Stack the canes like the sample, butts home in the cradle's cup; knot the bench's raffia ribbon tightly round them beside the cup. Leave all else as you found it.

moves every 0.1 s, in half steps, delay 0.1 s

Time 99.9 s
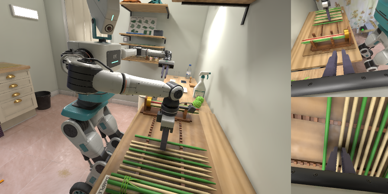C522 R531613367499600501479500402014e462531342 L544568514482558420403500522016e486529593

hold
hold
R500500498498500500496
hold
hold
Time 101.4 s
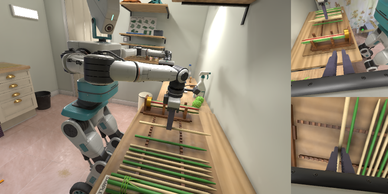C522 R540598389502600509479510403011e471526348 L544568514482558420403500522016e486528593

R535478599520500495500
R535476599520500495500e533498533
R533476599520500495500e533498535
R533476599520500493500e531502535
R533480599520500493500
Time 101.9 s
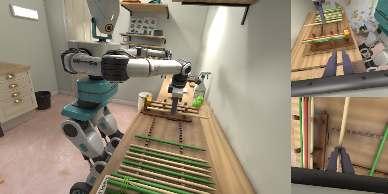C522 R549591417505596527479528406011e481526357 L544568514482558420403500522016e486528593

R533480601520500493500
R529488603522500493500
R525498599524498493500
R518518571518498493500
R511536542512500496500
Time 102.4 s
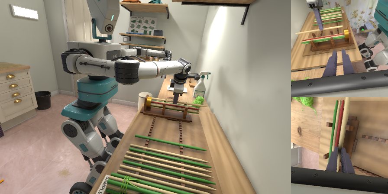C522 R557589444510588546482547413011e489530368 L544568514482558420403500522016e486529593

R505528520
hold
hold
hold
R500518498
R498532500
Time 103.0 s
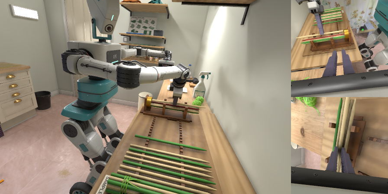C522 R558593448511587549483550415011e490534370 L544568514482558420403500522016e486529593

R488524502
R478508505
R474500505
R474498505e490492484
R474500505e492490486
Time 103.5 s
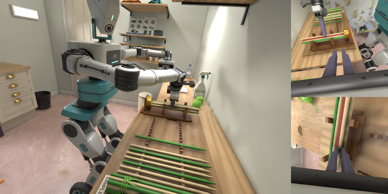C522 R554598449511587549483550415011e489536368 L544568514482558420403500522016e486529593

R474502505
R484500502
hold
hold
R500500500500500500500
